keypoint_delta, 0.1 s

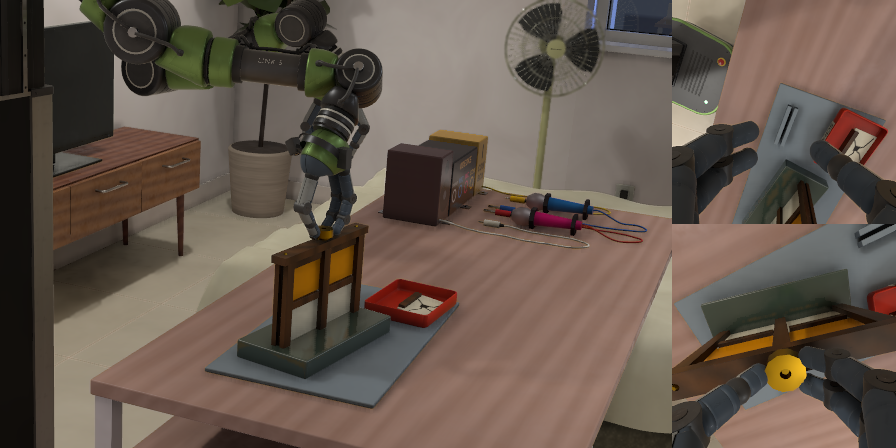R 11 494 1666, 2 100 2, 65 -3 76, 22, tips 0 -20 144, 12 20 146, -12 18 146. L 23 441 1981, 0 100 0, 99 0 -12, 40, tips 0 29 146, 12 -28 147, -12 -28 146. Base. Camera 700, 2 28 96, 100 -6 0

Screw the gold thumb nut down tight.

R499500502503499522500501472t500515494i500488496m500491497 L501500500494500501503500500t500500500i500500500m500500500 B500500500
